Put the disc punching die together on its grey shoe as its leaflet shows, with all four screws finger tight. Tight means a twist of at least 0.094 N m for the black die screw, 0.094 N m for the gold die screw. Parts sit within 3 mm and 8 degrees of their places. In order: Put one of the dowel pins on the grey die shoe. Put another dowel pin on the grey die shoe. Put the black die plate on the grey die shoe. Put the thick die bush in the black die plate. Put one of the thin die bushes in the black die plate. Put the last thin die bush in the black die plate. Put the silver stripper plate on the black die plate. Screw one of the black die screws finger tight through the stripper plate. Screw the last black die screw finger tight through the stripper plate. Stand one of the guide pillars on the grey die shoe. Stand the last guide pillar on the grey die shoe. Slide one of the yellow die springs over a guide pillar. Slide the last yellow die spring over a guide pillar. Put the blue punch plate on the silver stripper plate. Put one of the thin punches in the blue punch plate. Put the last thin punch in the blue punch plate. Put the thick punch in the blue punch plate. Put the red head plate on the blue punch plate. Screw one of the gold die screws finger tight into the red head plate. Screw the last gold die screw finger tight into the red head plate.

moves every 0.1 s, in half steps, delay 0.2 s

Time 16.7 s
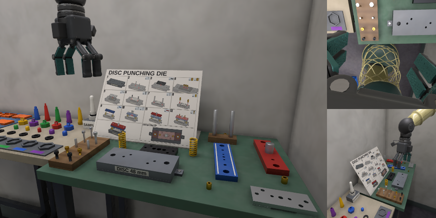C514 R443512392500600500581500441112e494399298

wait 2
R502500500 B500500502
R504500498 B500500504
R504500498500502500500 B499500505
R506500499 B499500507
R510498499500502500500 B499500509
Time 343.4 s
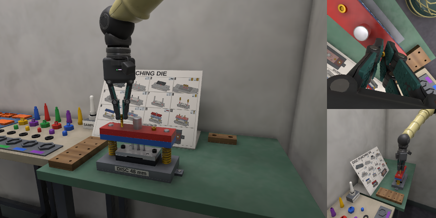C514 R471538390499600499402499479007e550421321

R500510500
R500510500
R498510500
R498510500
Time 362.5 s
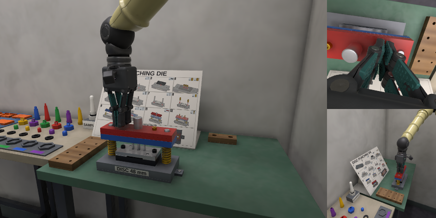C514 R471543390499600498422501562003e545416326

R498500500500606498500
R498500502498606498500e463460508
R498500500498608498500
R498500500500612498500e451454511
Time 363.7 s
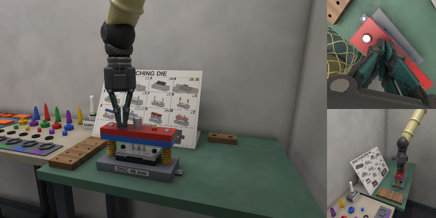C514 R471543390499600499600501508003e513389332

R496504500498616498500
R496504498498614498500
R496504498498616498500e411480521
R496504498498616498500
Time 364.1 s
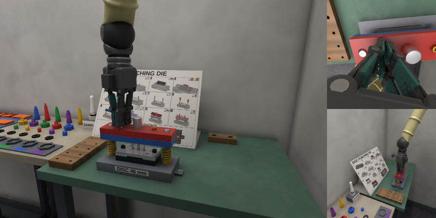C514 R471543390499600499570500429003e493380336

R498504498498614498500
R496504498498616498500
R496504498496616498500e424498518
R496504498496614498500
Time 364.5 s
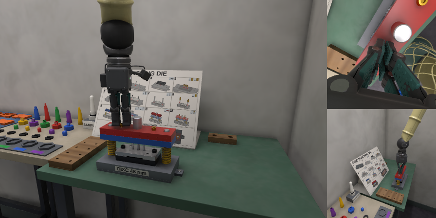C514 R471543390499600499479499402003e470376340

R496506498498614498500
R496506498498616498500
R496506498496614498500e423510520
R496506498496590498500
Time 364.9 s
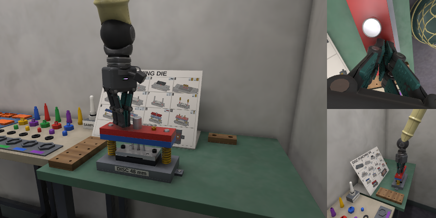C514 R472543390499600499418499443003e459376342

R496506498498564498513
R496506498498536500500e460510512
hold
hold
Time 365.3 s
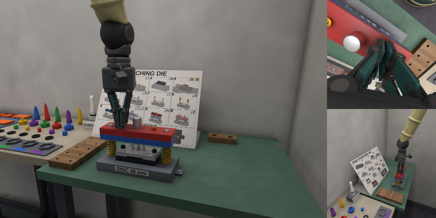C514 R472542390500600499400500508007e445377345

hold
hold
hold
R498500500500476500500
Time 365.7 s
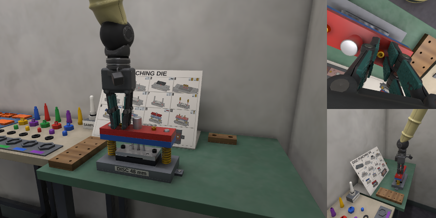C514 R471543390500600499401500514019e442378346

R498500500500448502500
R500500500500418502500
R500500500502394502500e574492488
R500500500502384502500
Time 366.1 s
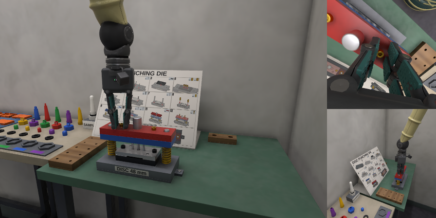C514 R471543390500600498401500488019e446377345

R498500500500384502500e580498487
R498500498500382502500
R500500500500382502500
R500498500500384502500
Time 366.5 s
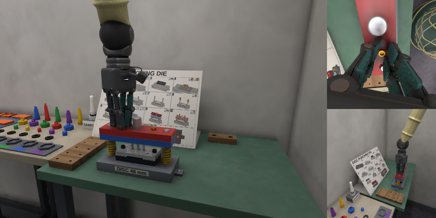C514 R471543390500600499453499412019e465376341

R500498500502386502500e582510485
R500498500502384502500
R500500500500384502500
R498500498500384502500e592524486
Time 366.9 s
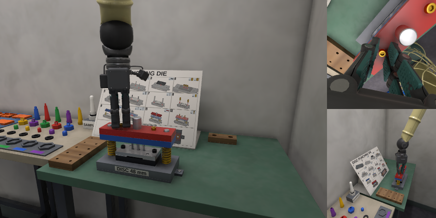C514 R471543390500600499528499404019e478377339

R498500500500386502500
R502500500500386502500e598536483
R502500500500386502500
R500498500502386502500e597548480
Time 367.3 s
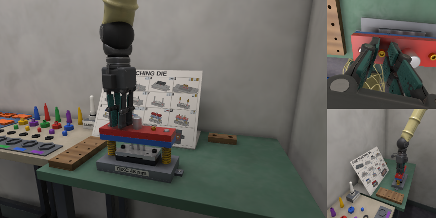C514 R471543390500600498591500459019e497382335

R498498500502384502500
R500500500500384502500e584554485
R500500500500386500500e578556486
R500500500502386502500
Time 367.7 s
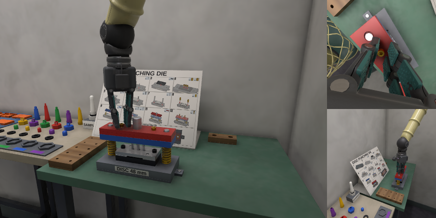C514 R471543390499600498585502553019e522394330

R500500500500388502500e560552488
R500500500500388500500
R498500502502390500500e545546493
R498500500500392502500
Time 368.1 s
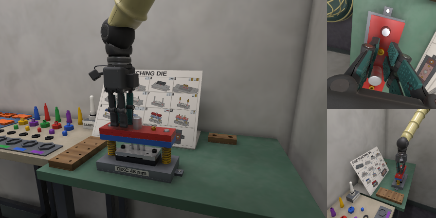C514 R471543390500600498526502597019e533403328

R500500498500392502500e539542492
R500500500500394502500
R498498500500394502500e531536493
R498498500500394502500
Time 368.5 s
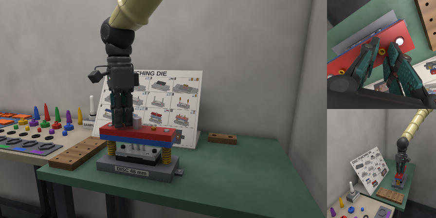C514 R471543390500600498440502580019e543414326

R500500500502396502500e525534495
R500500500502396502500
R500500500500394500500e521530496
R498500500500396500500
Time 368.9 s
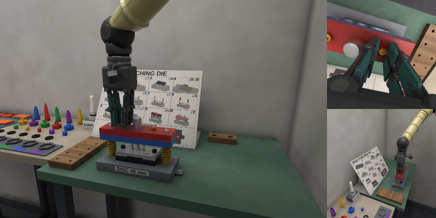C514 R471543390500600498403500523019e548420325

R498500500500416502500
R500500500500436502481e513518495
R500500500500466500500
R498500500500488500500
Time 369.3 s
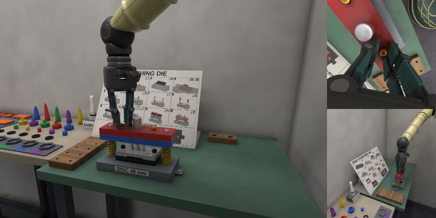C514 R471543390500600498410499456019e551425324

hold
hold
hold
R498498500500524500500
R498498500500552500500
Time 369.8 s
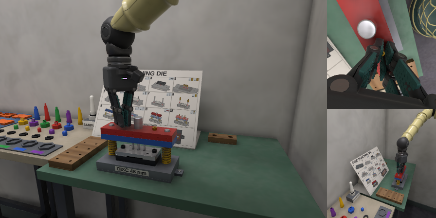C514 R471543390500600498416499447006e552426324

R498498500500576498500e490484503
R498498500500594498500
R498500500500602498500
R498500500500602498500e481472504
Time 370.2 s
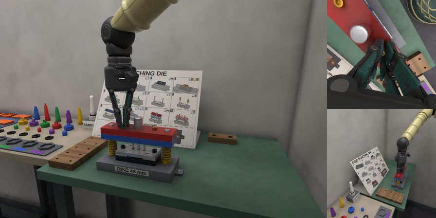C514 R471543390500600498403499478006e550424324

R498500500500604498500
R498500500500606500500e477470504
R498500500498608498500
R498500500498608498500e471466509
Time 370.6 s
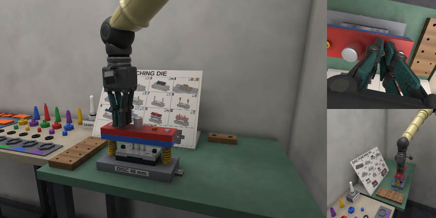C514 R471543390500600498414501552006e546418325

R498500500500608498500
R498500500500608498500e465462506
R498500500498608498500
R496500500498608498500e453456511
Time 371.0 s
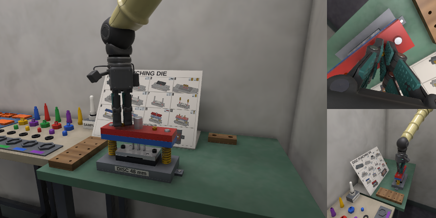C514 R471543390499600498479502598006e540410327

R496500500500610498500
R496500500500610498500e440450514
R498500500498612498500
R498502500498612498500e426448516
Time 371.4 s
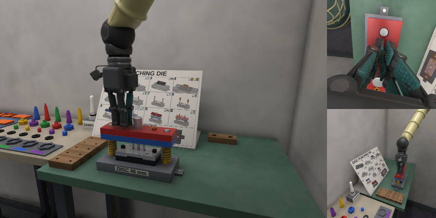C514 R471543390499600498557502582006e530401329

R498502500498612498500
R496502498498614498500e411452519
R496502498498614498500
R496502498498612498500e405460520
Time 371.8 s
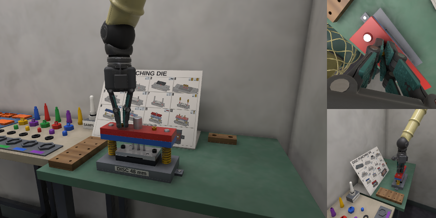C514 R471543390499600498599501513006e515390332

R496502500498612498500
R498502500498612498500e407472520
R498502500498612498500
R498504498498612498500e414482517
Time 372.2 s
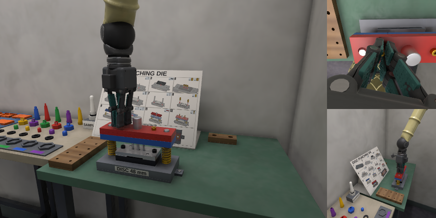C514 R471543390499600498575500434006e495381336

R496504498498614498500
R496504498498612496500e420490517
R496504498498612496500
R496504498498612498500
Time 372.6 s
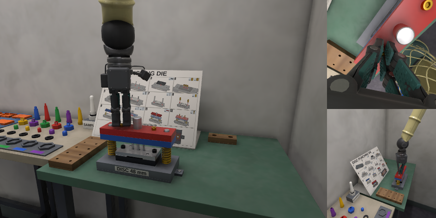C514 R471543390499600499499499400006e477377339

R496504498498614500500
R496504498498612498500e430504516
R496504498498606498500
R496504498498584500500
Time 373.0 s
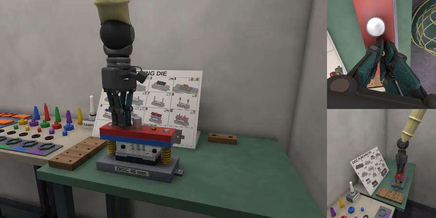C514 R472543390499600499418499443006e457376343

R500500500500492500500
hold
hold
hold
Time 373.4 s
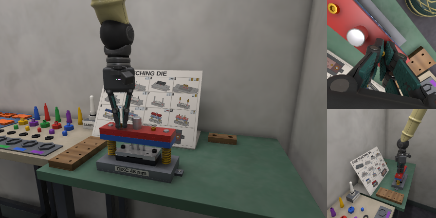C514 R471543390500600499403500474006e452376344

hold
R498498500500500500500
R498498500500510500500
R498498500500520500500
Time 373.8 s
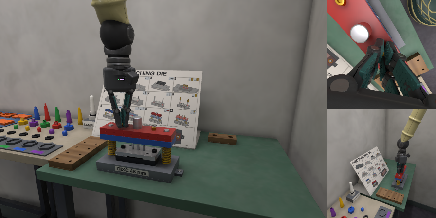C514 R472543390500600499406500466005e453376343

R498500500500524500500e492500501
R498500500500524500500
R498500500500520500500
R498498500500514500500
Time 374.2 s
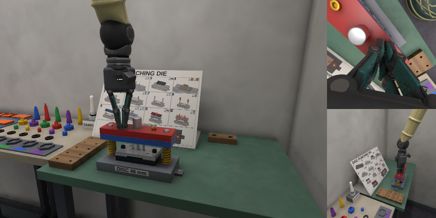C514 R472543390500600499402500478004e452376344

R498498500500508500500
hold
hold
R498498500500500500513
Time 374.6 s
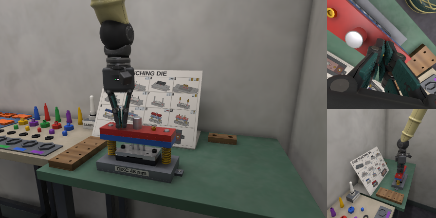C514 R472543390500600499401500489003e450376344

hold
hold
R500500500
R502500500500488500500
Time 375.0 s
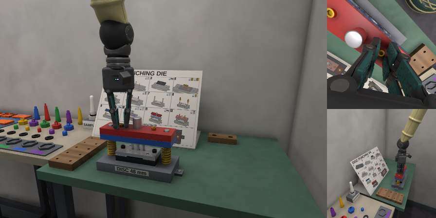C514 R471543390500600499401500490019e449376344

R500500500500466500500
R500500500500438502500
R500500500500410502500e567498491
R500500500500394502500
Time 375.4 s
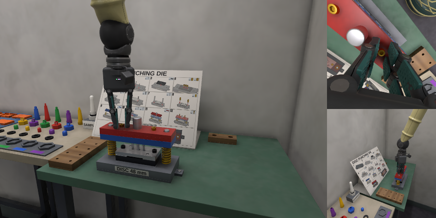C514 R471543390500600499402500478019e451376344

R500502498500390502500
R498502498500390502500
R498502500500390502500e576508488
R500500500502390502500
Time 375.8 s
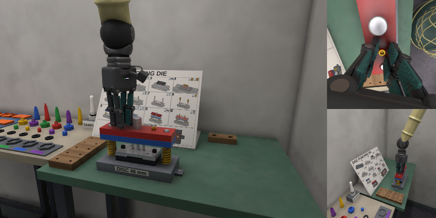C514 R471543390499600499451499413019e469376341

R502500500502392502500
R500500498500390500500e578516488
R498500500500390500500
R498502500500390502500
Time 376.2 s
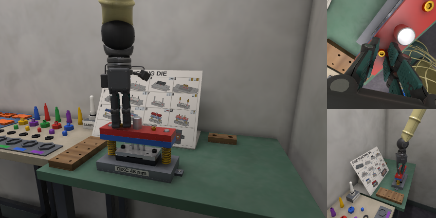C514 R472543390499600499521499402019e481378338

R500502498502392502500e590532484
R500500500502390502500
R500498500502392502500
R500500500500392502500e586546483
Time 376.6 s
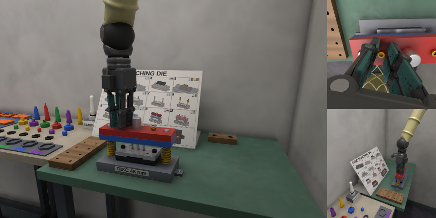C514 R471543390499600499591500459019e505385334

R500500500500390500500e586552485
R500500500502390500500
R500500500502390502500e572552486
R498498500500390502500
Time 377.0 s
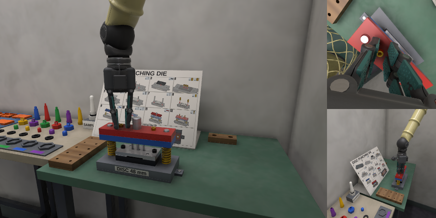C514 R471543390500600498595501530019e519393331

R500500500500392502500e562552489
R500500502500390502500e555550490
R500500500502390502500e547548491
R498500500502392500500e541542492
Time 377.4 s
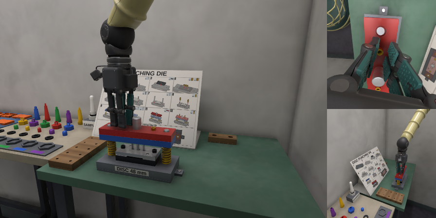C514 R471543390499600498542502591019e533404328

R498498500500396500500
R498500500500394502500e531538493
R500500500500394502500
R500500498500396502500e529536493
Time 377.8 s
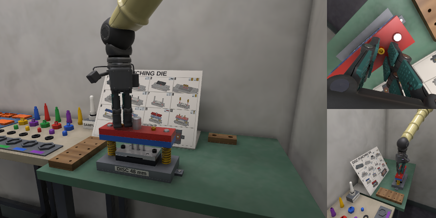C514 R471543390500600498464502593019e542413327

R498498500502396502500
R498500500502400500500e521530496
R500500500500420500500
R500500500500444500481
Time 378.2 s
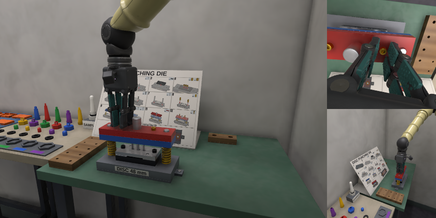C514 R471543390499600498408500539019e548420325

R500500500500472500500
hold
hold
hold
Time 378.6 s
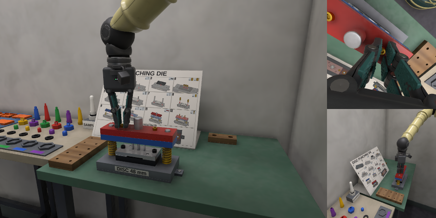C514 R471543390500600498400500496011e550423325

hold
R500500500500524500500
R498500500500550500500e496490500
R498500500500578500500
R498500500500594500500e484476502
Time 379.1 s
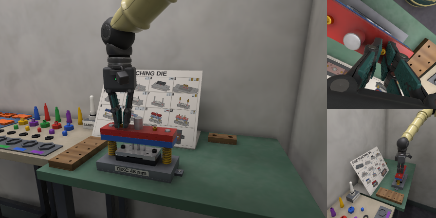C514 R471544390499600498400500508011e550423325

R498498500500578498500
R498498500500552498500
R500500500500476500500e506508499
hold
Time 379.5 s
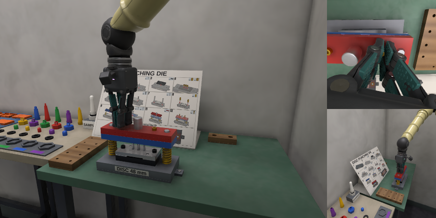C514 R471544390499600499421500561005e547418325

hold
hold
hold
R500498500500512500500
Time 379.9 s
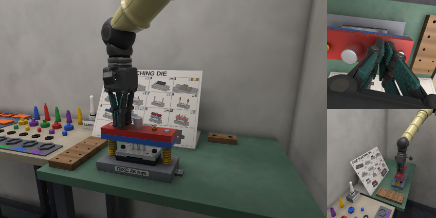C514 R471544390499600498412500548004e547419325

R500498500500524500500
R498498500500526500500
R498498500500524500500
R498498500500522500500
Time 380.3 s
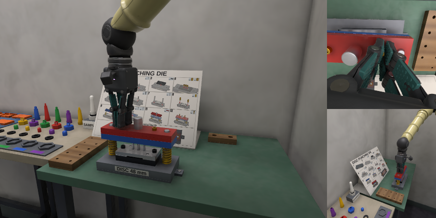C514 R471544390499600498418500557005e547419325

R498498500498518500500
hold
hold
R500498500500504500514
